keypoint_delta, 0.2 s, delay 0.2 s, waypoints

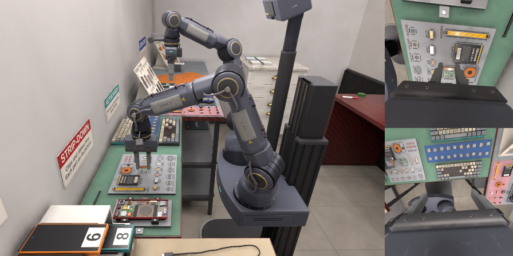R -83 280 1111, 0 100 0, -4 0 100, 110. L -165 546 782, 0 100 0, -100 0 -3, 29. Base. Camera 604, 2 44 90, 100 -3 0

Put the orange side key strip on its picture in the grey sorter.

R500500500500500500500500500 L493509580504500502494500501 B500500500
